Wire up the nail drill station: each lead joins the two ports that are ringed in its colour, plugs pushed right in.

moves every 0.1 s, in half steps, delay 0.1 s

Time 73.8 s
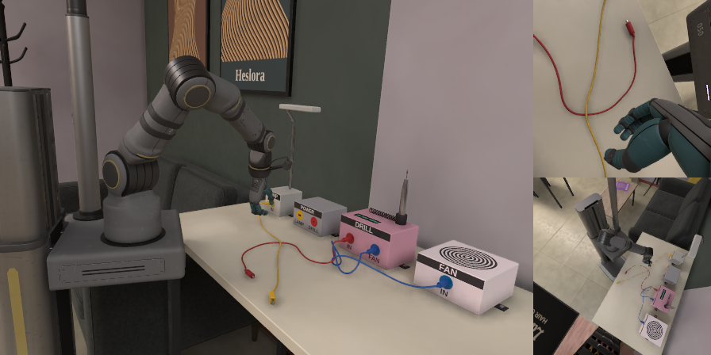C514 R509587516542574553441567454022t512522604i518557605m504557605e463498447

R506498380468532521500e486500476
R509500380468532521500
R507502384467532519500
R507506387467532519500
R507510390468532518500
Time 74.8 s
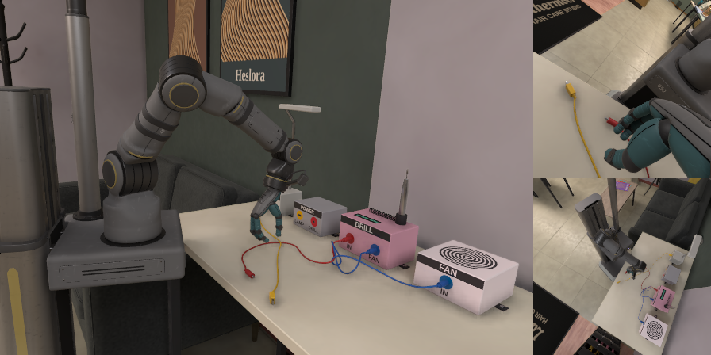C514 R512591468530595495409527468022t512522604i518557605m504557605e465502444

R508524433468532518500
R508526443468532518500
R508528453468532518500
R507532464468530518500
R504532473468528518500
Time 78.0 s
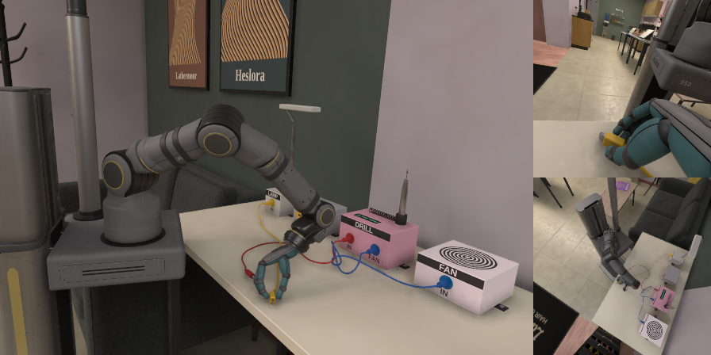C514 R513612440501588452400499497013t513527604i518553605m504552605e483523443

Rt500503500i500496500m500496500
Rt500502500m500500501
Rt500499500i500496500m500501500
Rt500503499i500500499m500499499
Rt501509498i499497499m500497499
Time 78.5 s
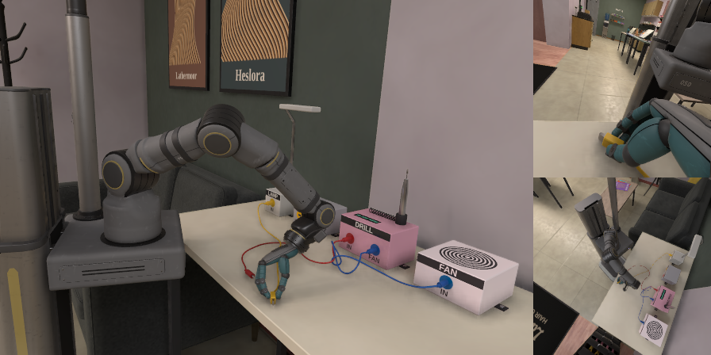C514 R513611440501588452400499497010t513527605i518549605m504550605e483523444

Rt501514496i499494498m500495499
R500494500t501509497i499495499m500497499
R500482500i500494498m500496498
R500470500
R500458500m500496499
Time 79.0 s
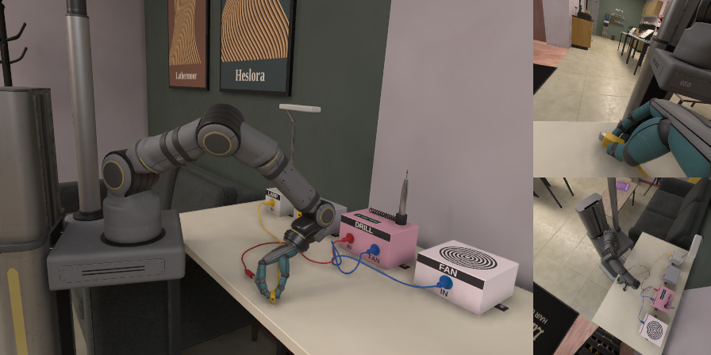C514 R513610440501588452400499497007t513529604i518549605m504549605e482521444

R500456500m500497499
R500458500
R500468500
R500480500
hold
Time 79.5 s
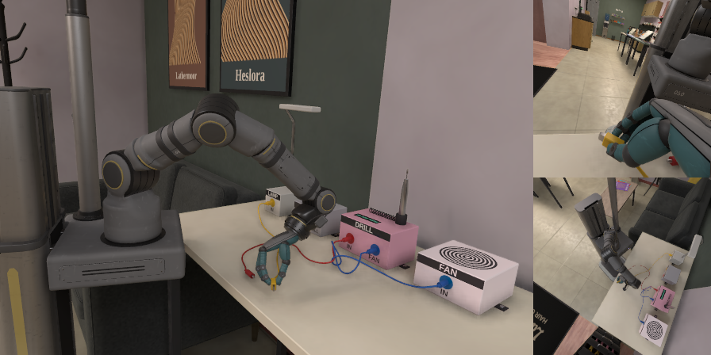C514 R513602440501588452400500497007t513529604i518549605m503549605e479517444

hold
hold
R500494500503496498500
R498488501508490494500
R499480506517480489500
R499474511526474484500
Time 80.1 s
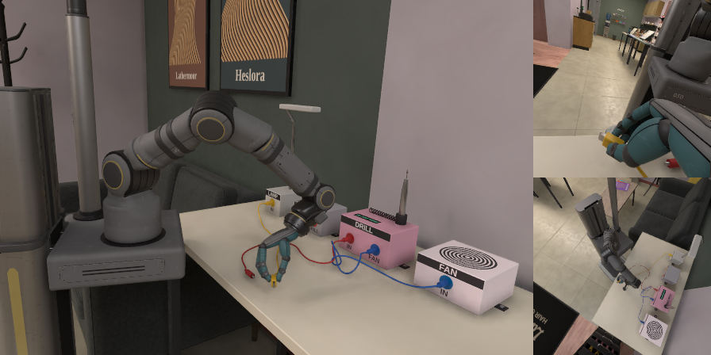C514 R513601440504589454400501494007t513529604i518549605m503549605e477514443

R499470521530468483500
R497470531533466484500t500509497m500496498
R498474542532466482500t500511497i499494498
R499476550533466484500t500512496i499493497
R501480558533468481500t500513496m500495498
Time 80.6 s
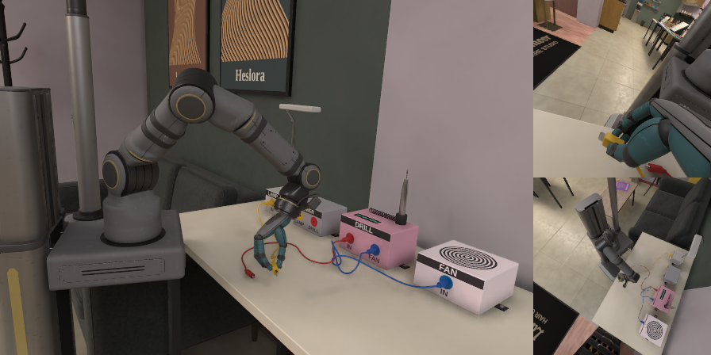C514 R513595447523595477405517473007t513529604i517549605m503549605e466503442

R503482564535466483500
R502486573533466481500
R504488579532466482500m501495498
R503490584532466482500
R505492590533466484500
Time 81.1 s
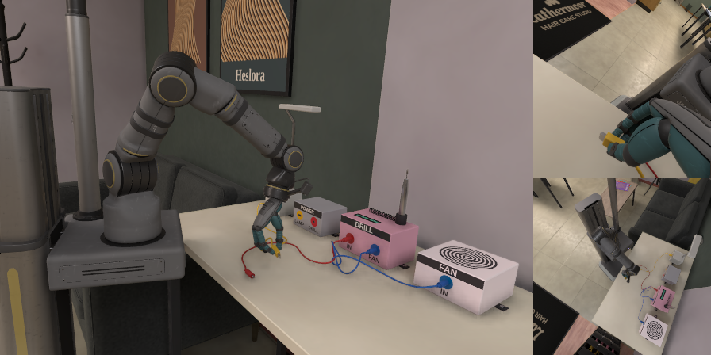C514 R514592462537592507417537457007t513530604i517549605m503549605e458497443

R505496593535466483500
R509498598533466481500
R509500601533466481500
R510502602533466481500
R511506604535466483500
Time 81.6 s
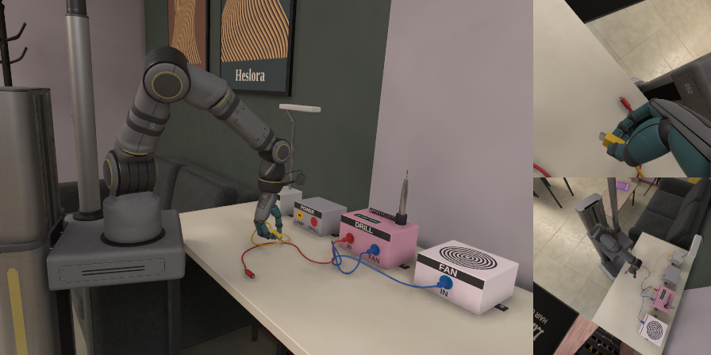C514 R515591484543582538435557450007t513530604i517549605m504549605e456497442

R513508602535466483500
R514510604532466482500
R514510604532466482500
R515512603533466481500
R516514600535466483500
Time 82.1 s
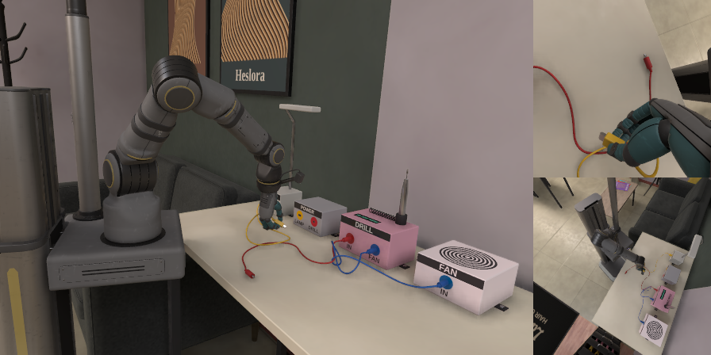C514 R517592506539564566456576452007t513530604i517549605m504549605e464503439

R518518596533466481500
R518518593533466481500
R519520587533466481500
R520522583533466481500
R521524578532466482500
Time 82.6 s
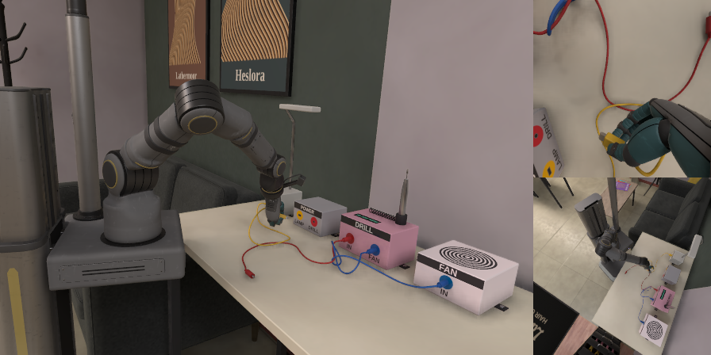C514 R520595527526541587478591464007t513530604i517549605m504549605e476516438

R525526573532466482500
R524524565533468481500
R525526557533468481500
R525526547533468481500
R526526538530468483500
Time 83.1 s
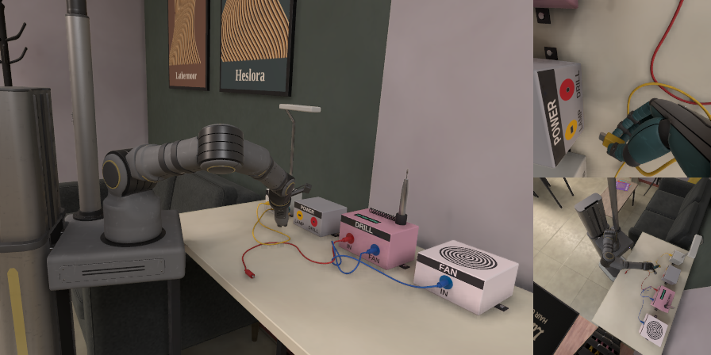C514 R524599542507516598497599484007t513530604i517549605m504549605e485539436

R522522528524472486500
R517518518520480489500t500510497i500494499
R510510510512488493500t500508498i501496499m500496498
hold
hold
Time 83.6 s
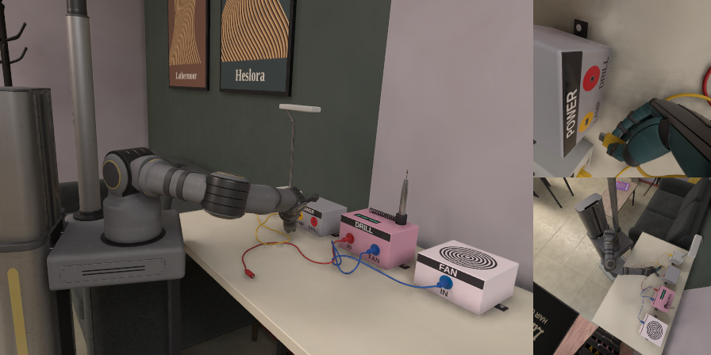C514 R528603547491501600506600499007t512529604i518549605m504549605e486556437

hold
hold
R507504502502500503500
R514508504503500508500
R523512510505500509500
